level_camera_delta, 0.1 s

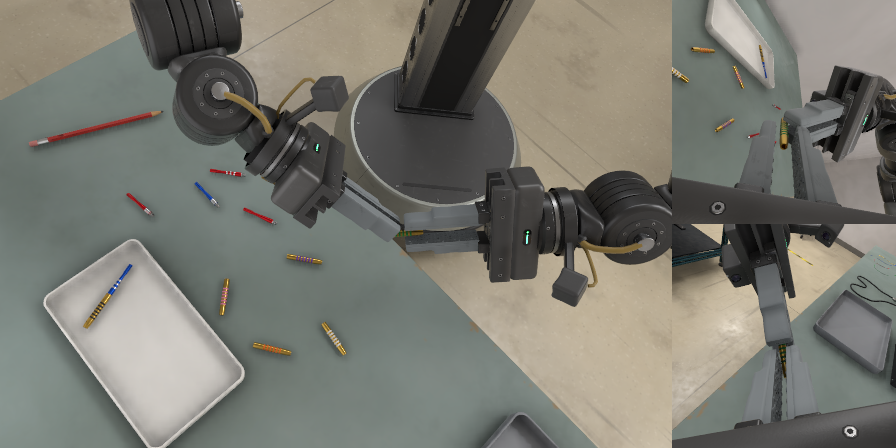R 109 492 231, 84 39 -37, -13 -53 -84, 6. L 142 495 225, -97 25 -2, -22 -81 55, 16. Camera 636, 10 90 42, 99 -11 0

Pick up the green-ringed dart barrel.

R500500500500500500494 L500500501500500500486
